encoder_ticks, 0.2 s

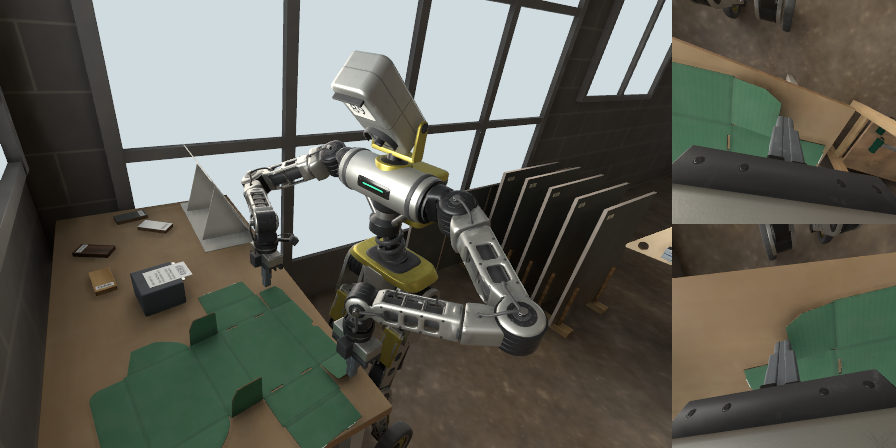R joints 51 48 -71 122 63 -94 70, 340 -171 38, 0 0 -100, 3 100 0, 0. L joints 63 59 -84 121 69 -83 61, 349 222 38, 0 0 -100, 3 100 0, 0. Torso joints 453. Base. Camera 795 591 736, -60 -64 -48, -75 65 8
2625,2597,1245,3438,2763,980,2844,0,2765,2716,1092,3426,2836,1107,2747,0,453,0,0,2048

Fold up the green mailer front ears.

2599,2602,1232,3416,2734,1015,2826,0,2738,2716,1081,3404,2809,1138,2734,0,453,0,0,2048
